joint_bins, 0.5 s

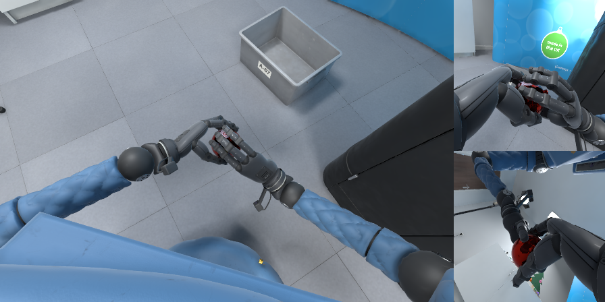R joints 49 19 -79 69 19 60 -18, 507 73 436, 57 82 -11, -28 32 91, 96, tips 17 -11 122, 29 102 125, 6 105 125, -18 105 121. L joints 16 37 -36 118 16 -17 65, 505 72 437, 11 -80 -59, -99 -2 -16, 71, tips 16 -7 124, 28 -94 125, 6 -95 124, -16 -89 121. Torso joints 9. Head 15 69. Camera 295 15 969, 35 9 -93, 26 -97 0

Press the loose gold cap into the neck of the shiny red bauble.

121 153 125 156 131 128 121 255 128 126 127 128 129 128 128 129 128 128 130 128 128 128 128 129 128 128 128 149 129 128 128 128 128 128 128 128 128 128 128 128 128 128 128
